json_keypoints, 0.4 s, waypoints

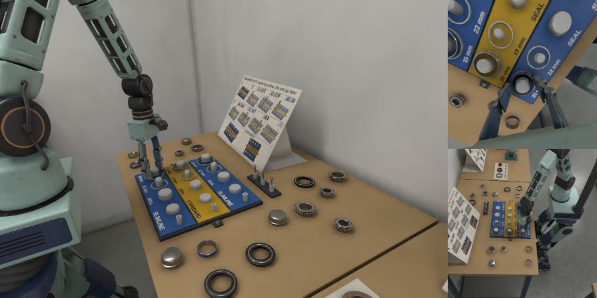R 309 236 26, 0 0 -100, -71 -70 0, 57. Base. Camera 188 -591 435, 39 83 -40, 89 -45 -6
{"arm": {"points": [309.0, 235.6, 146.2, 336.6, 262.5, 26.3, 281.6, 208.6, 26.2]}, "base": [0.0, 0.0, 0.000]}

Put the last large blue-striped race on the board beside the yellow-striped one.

{"arm": {"points": [308.6, 235.3, 144.2, 340.2, 266.0, 24.3, 277.9, 204.9, 24.0]}, "base": [0.1, 0.0, 0.000]}
